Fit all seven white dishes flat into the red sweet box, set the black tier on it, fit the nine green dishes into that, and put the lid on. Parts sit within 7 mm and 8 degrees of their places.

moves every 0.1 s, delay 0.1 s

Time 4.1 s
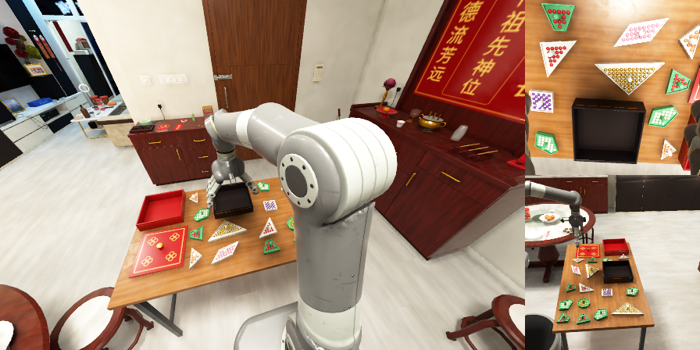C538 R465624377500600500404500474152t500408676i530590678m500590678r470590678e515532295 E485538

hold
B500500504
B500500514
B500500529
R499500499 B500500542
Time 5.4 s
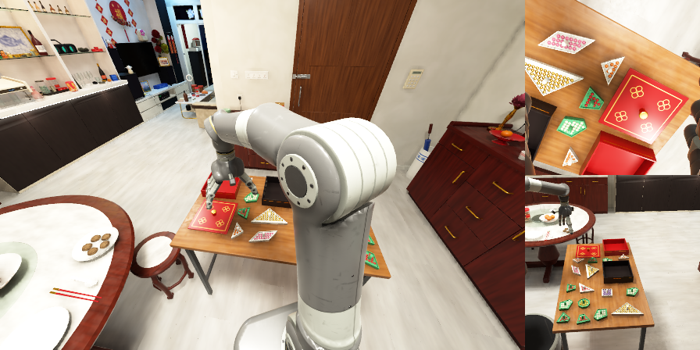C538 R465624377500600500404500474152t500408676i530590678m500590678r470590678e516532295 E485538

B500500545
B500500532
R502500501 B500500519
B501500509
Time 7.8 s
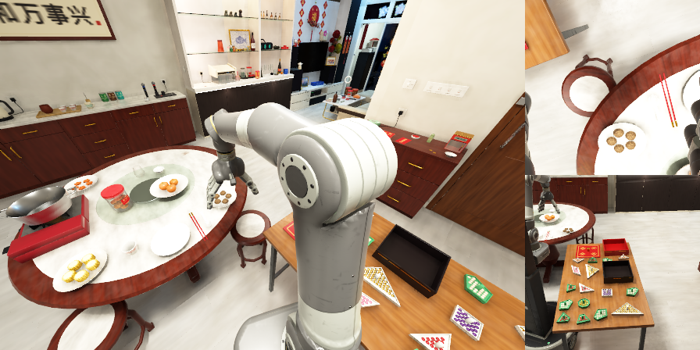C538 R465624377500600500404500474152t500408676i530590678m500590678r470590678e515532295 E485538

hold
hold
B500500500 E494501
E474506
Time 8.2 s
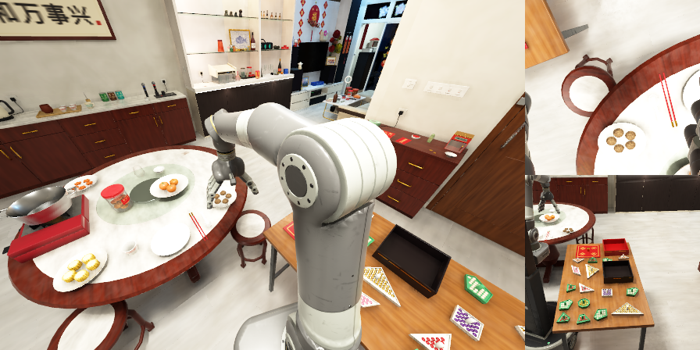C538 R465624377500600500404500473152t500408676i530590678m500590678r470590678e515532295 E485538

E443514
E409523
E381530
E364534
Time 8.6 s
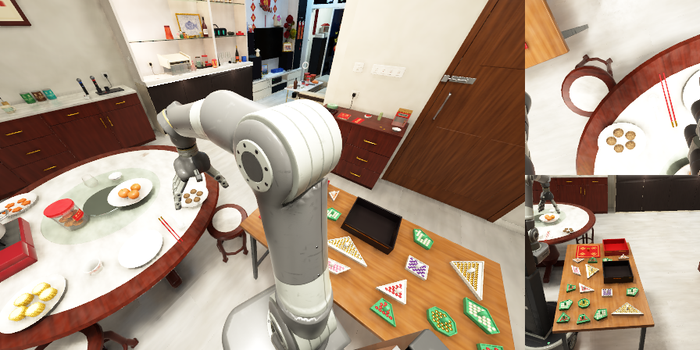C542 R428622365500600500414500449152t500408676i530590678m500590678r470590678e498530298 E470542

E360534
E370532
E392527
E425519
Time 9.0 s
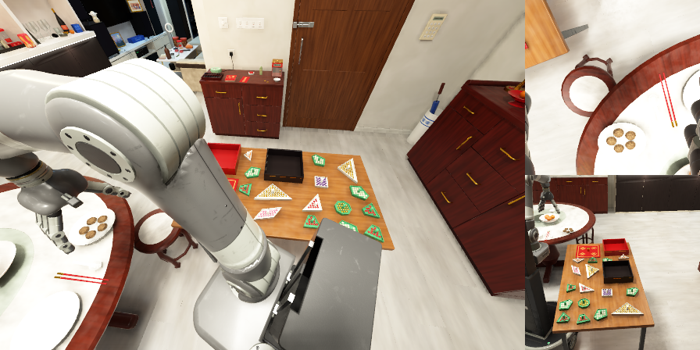C550 R366620307500600500457500410152t500408676i530590678m500590678r470590678e460528290 E436550

hold
hold
hold
hold
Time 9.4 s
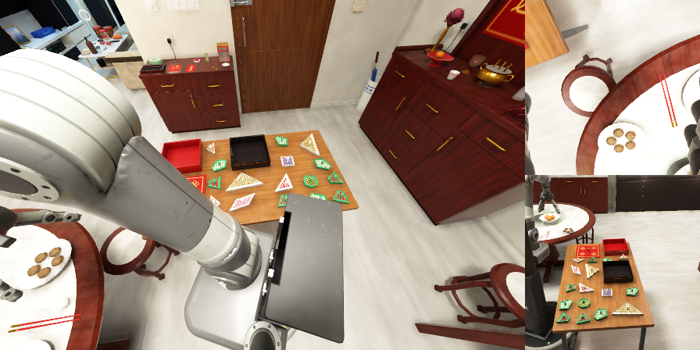C553 R354619281500600500475500403152t500408676i530590678m500590678r470590678e450527283 E424553

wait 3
Ri500502499r500502499
Ri500510495r500510495
Ri500520490r500520490
Ri500523487r500523487
Ri500524484r500524484
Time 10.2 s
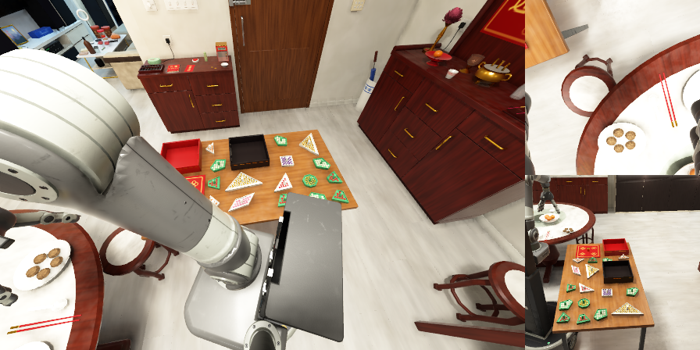C553 R354619280500600500475500403152t500408676i530599674m500590678r470599674e450527283 E424553

hold
Ri500510492r500510492
hold
hold
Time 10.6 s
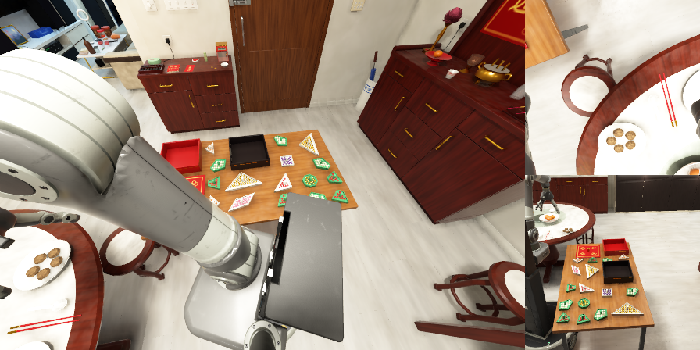C553 R354619280500600500475500403152t500407676i530623659m500590678r470623659e450527283 E424553

R509502509500501500500t500508500m500493500
R520504520500503500500t500512500m500488500
R531505530499507500500t500511500m500489500
R537507536499511500500t500509499m500490499
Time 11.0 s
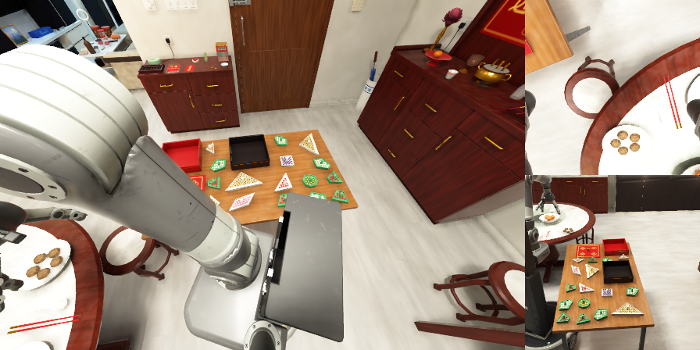C553 R357620283500600500474500403151t500412677i530624657m500586679r470624657e454526283 E424553

R541509542499514500500t500508499m500489499
R544510544499515500500t500507500m500489500
R546510545500516500500t500507500m500488500
R546510544500516500500t500507500m500487500
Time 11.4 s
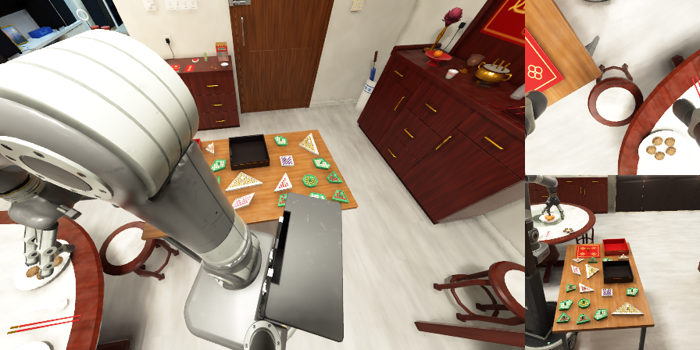C553 R373623300499600498458498409124t500424676i530624657m500571678r470624657e468524282 E424553

R545511544499517500500t500507500m500488500
R545512544499517500500t500508499m500488500
R544513545500516500500t500508499m500488500
R545513544500516500500t500509500m500488500
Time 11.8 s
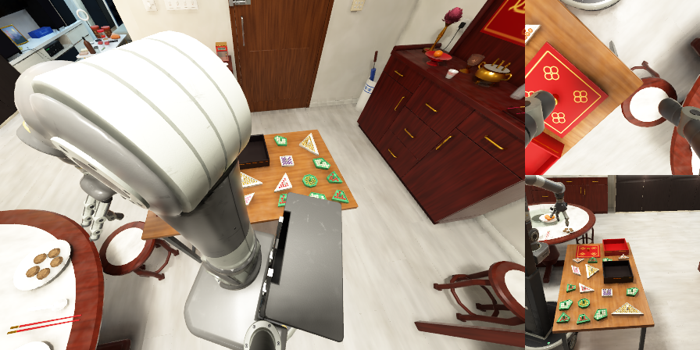C553 R396629322497600497434496425099t500432676i530624657m500555678r470624657e478524279 E424553

R545513544500516500500t500509500m500488500
R544514544500516500500t500510500m500488500
R544515544500517500500t500510500m500488500
R544516545501517500500t500510500m500488500
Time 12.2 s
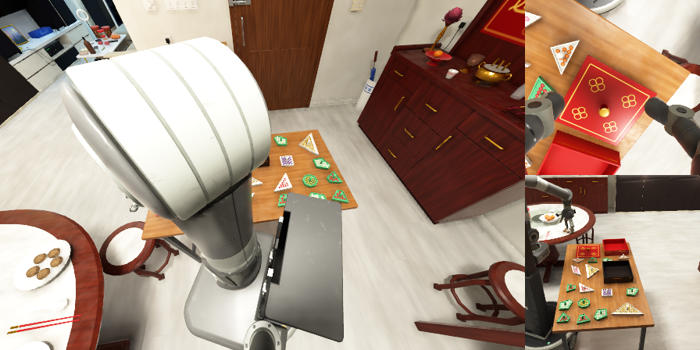C553 R413634339495600496419494441078t500441676i530624657m500542678r470624657e481524279 E424553

R544518544501516500500t500512500m500488500
R544519544500516500500t500512500m500488500
R543520544500516500500t500512500m500495500
R543522543501516500500t500512500m500495500
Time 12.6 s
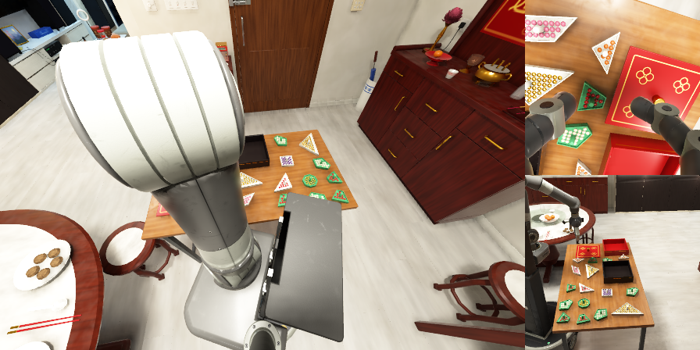C553 R435643360493600497406492467048t500454676i530624657m500526678r470624657e476524285 E424553

R543525542501517500500t500512500
R541528541501517500500t500512500
R538532539501516500500t500512500
R535535536501515500500t500506498i500498501m500490497r500498501
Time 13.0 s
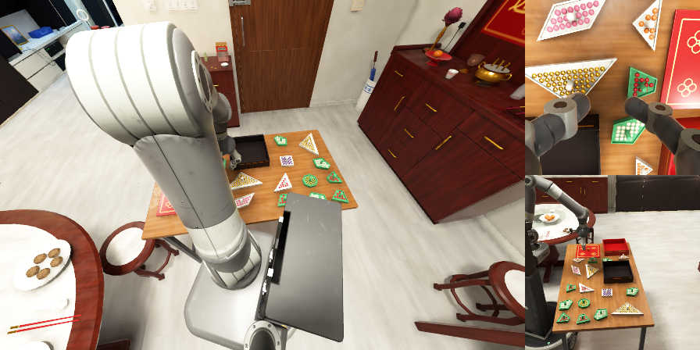C553 R454654379491600498401491492031t500468676i530624657m500522678r470624657e466527301 E424553

R528536528502512500500t500503500i500501499m500499500r500500499
R519535520502508500500t500505499i500501500m500494498r500501500
R510530511502504500500t500512497i500496504m500486495r500497503
R504524506501502500500t500501500i500499500m500501500r500501500
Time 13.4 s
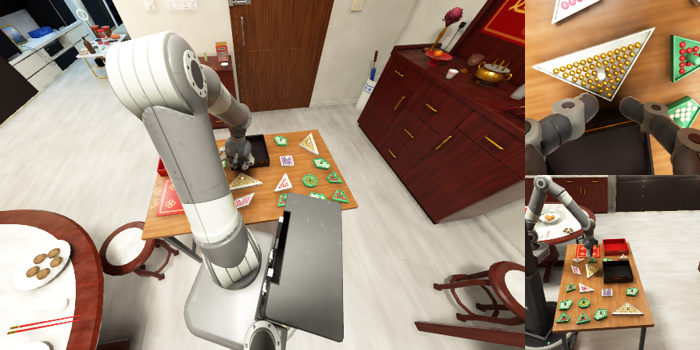C553 R466668390491600500401491509020t500474675i530624657m500517677r470623658e459534319 E424553

R500513502t500499501m500508502r500501499
Ri500505496
R499500499i500505496
Rm500502501r500504496
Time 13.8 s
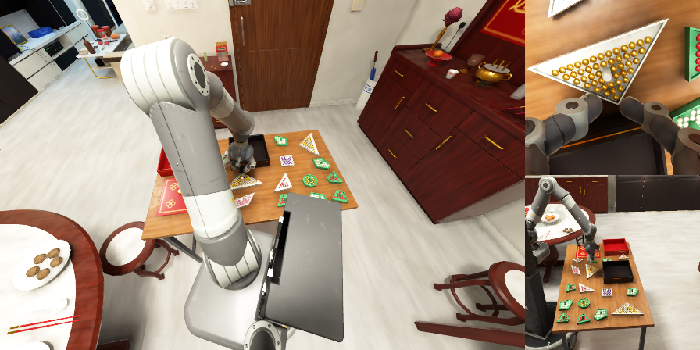C553 R468676392491600501401491512018t500478675i530620661m500519677r470622659e458536324 E424553

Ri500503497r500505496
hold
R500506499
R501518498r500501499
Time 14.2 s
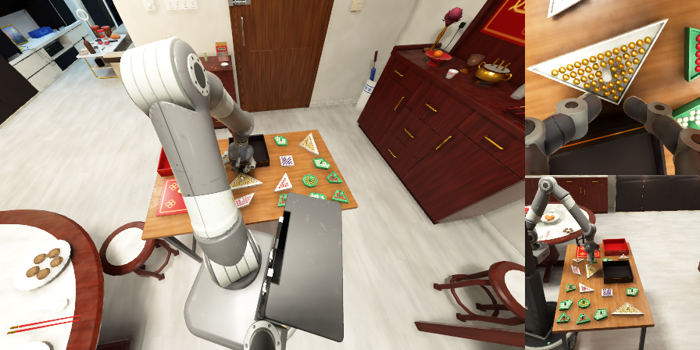C553 R468676392491600501401491512021t500477676i530624657m500521678r470624658e458536324 E424553

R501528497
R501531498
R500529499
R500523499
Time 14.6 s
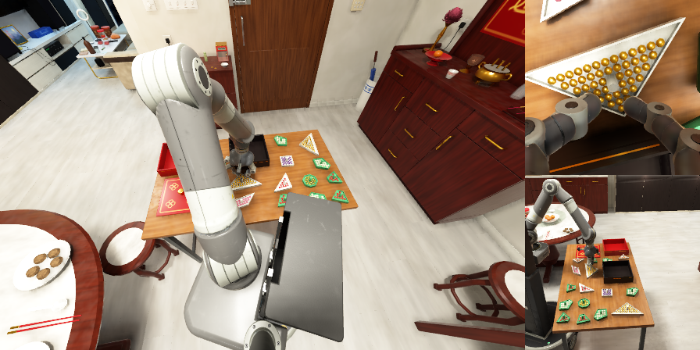C553 R468685391491600501401491512021t500477676i530625657m500521678r470625657e457541331 E424553

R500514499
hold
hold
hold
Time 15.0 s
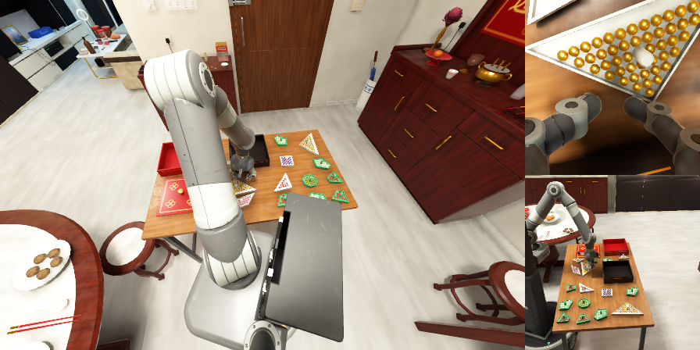C553 R468693391491600501401491512021t500477676i530625657m500521678r470625657e458544336 E424553

R500500500
R500494500
R500481500
R498471498500504500500
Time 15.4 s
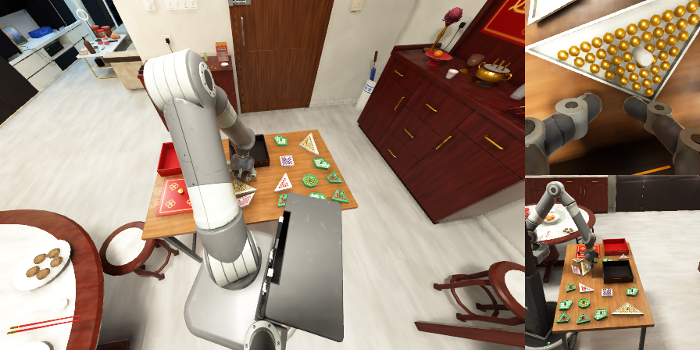C553 R468692391491600501401491512021t500477676i530625657m500521678r470625657e458543335 E424553

R496467494500512500500
R491473488500519500500
R486485480500525500500
R484496477499526500500
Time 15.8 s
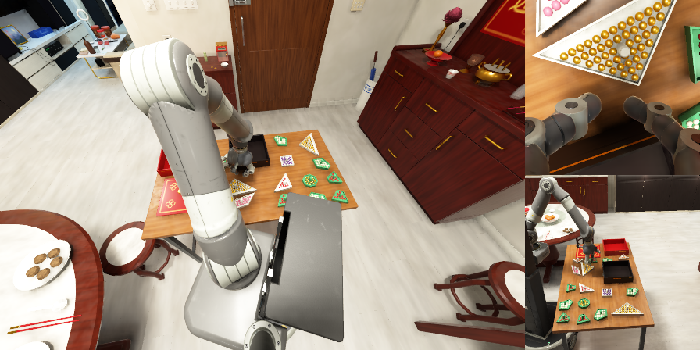C553 R467681390491600503403490524021t500477676i530625657m500521678r470625657e457536323 E424553

R486503480499522500500
R490504487500514500500
R496502494500506500500
hold
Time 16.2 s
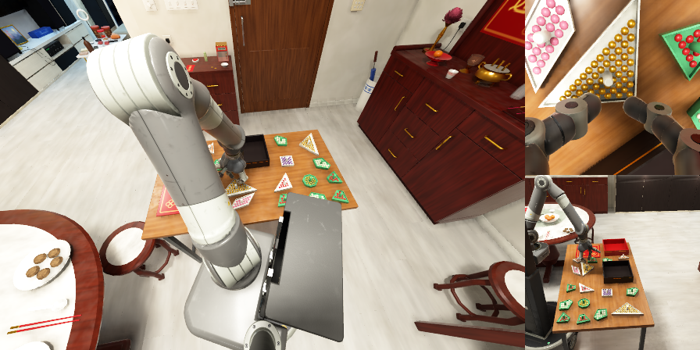C553 R460679380492600506419490557021t500477676i530625657m500521678r470625657e454533316 E424553

hold
hold
R500510500
R500520500
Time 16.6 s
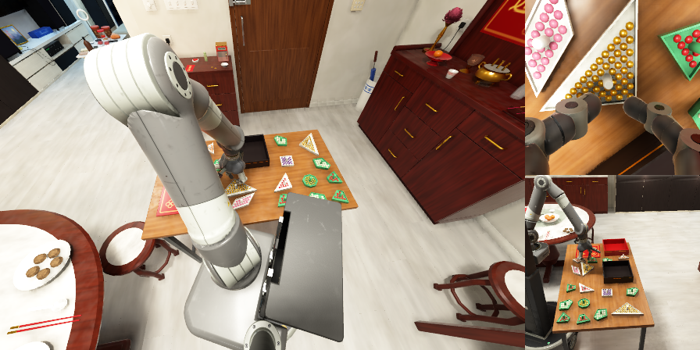C553 R460679380492600506419490558021t500477676i530625657m500521678r470625657e454533315 E424553

R500525501
R500524501
R500520500
R500515499500500500500
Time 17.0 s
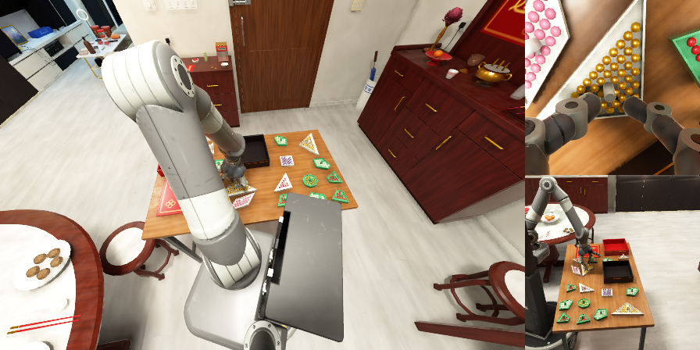C553 R460688380492600505419491558021t500477676i530625657m500521678r470625657e452538324 E424553

R500507499
hold
hold
hold
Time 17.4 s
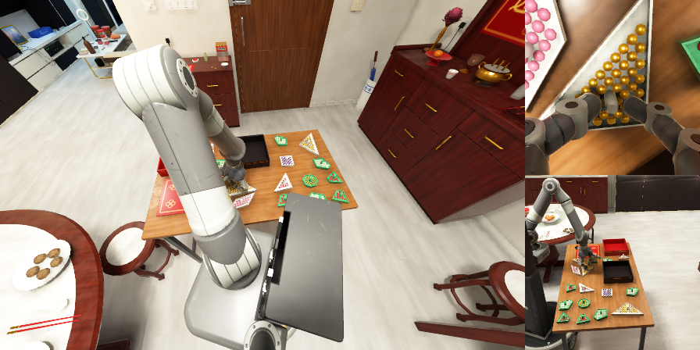C553 R460693380492600505419491558021t500477676i530625657m500521678r470625657e452540327 E424553

Rt500504500m500496500
Rt500505500m500495500
Rm500495500
Rt500505500m500495500
Rt500505500m500495500
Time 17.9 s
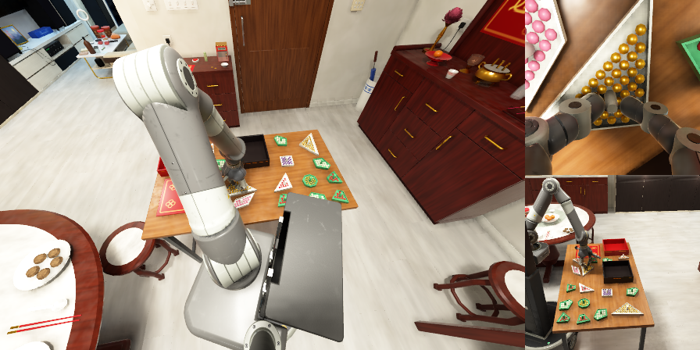C553 R460693380492600505419491558014t500480676i530625657m500517678r470625657e452540327 E424553

Rt500499500m500495500
Rt500504498i500498502m500492497r500498501
R500501500t500509496i500493506m500485493r500495505
R500499500t500515494m500480490r500493506
R500488500i500492506r500492506
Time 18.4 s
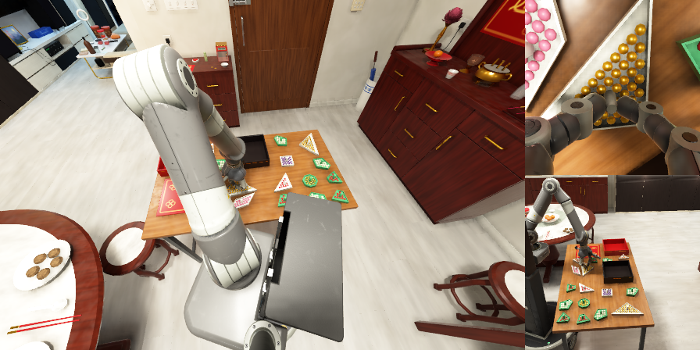C553 R460693380492600505419491558008t500482676i530621660m500513678r470622659e452540327 E424553

R499475501t500515494i500492506m500480491r500492506
R494463502i500492506r500492506
R487457506i500492505r500492505
R471462513500501500500i500492505r500492505e491492475
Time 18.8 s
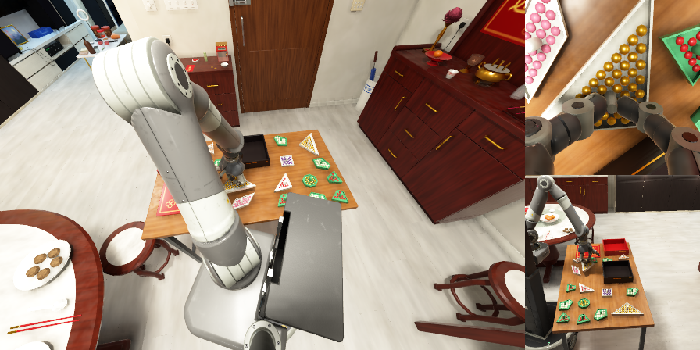C553 R458681381492600506419490558007t500483676i530612667m500513678r470612667e453535319 E424553

R456473520500502499500i500492505r500492505
R446484525499502499500i500492505r500492505
R445492526i500492505r500492505
R445496526500501500500
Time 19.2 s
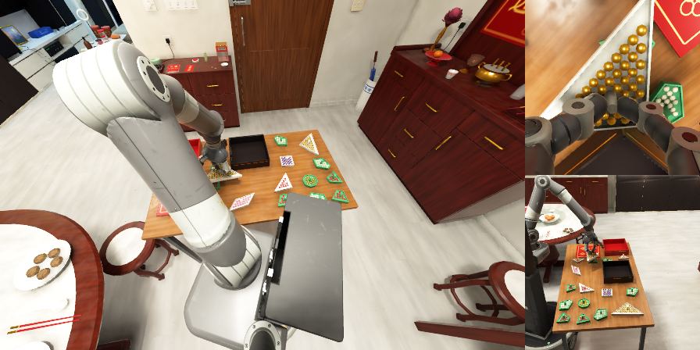C553 R439671390493600506421491560007t500483676i530602673m500513678r470602673e446534313 E424553

R444498525500502501500
R444499525
R445500525501501501500i500500499r500501499
R445500525501501501500
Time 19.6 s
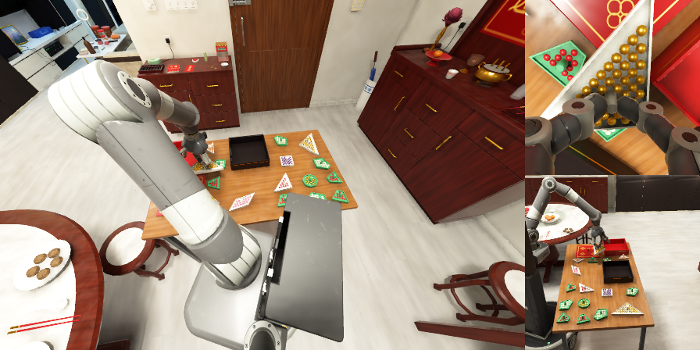C553 R415670401493600505422492562007t500483676i530598676m500513678r470598676e433542318 E424553

R444500525501501501500i500499500r500500499e470527512
R446502525501501501500i500497501r500498500
R449504524501501501500r500497501
R457505521500501501500
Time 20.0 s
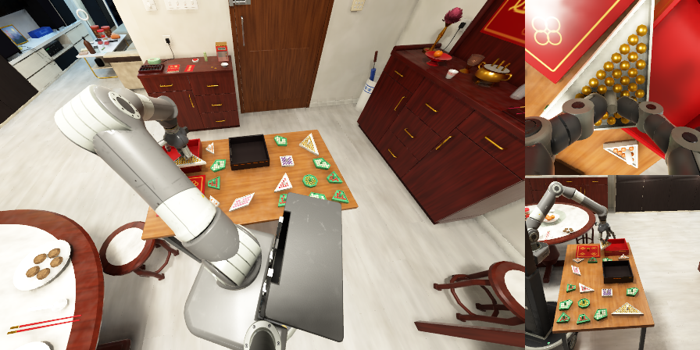C553 R390671412494600506423491563007t500483676i530596676m500513678r470597675e420554323 E424553

R465508517500501501500
R475511512501501501500
R485511508
R494507504
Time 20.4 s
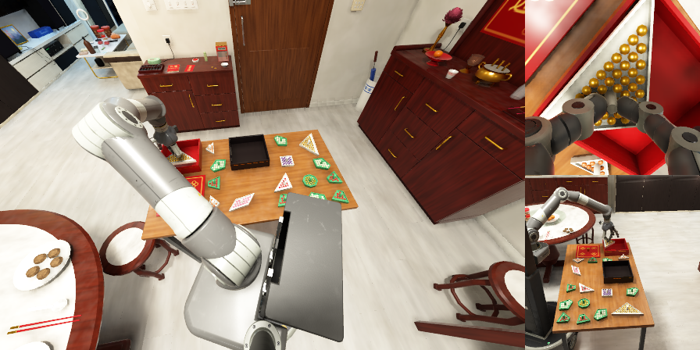C553 R376675418494600505424492565007t500483676i530595676m500513678r470596676e413566329 E424553

R499502501
hold
hold
R500504500500499500500
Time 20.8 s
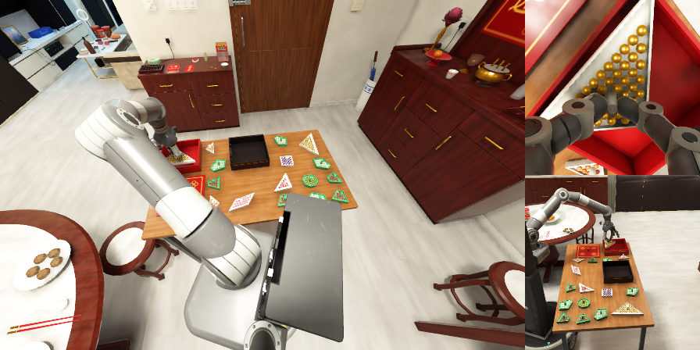C553 R375677419493600506424491565007t500483676i530595676m500513678r470596676e412568330 E424553

R500508500499498500500
R500510500
R500511501
R501512500
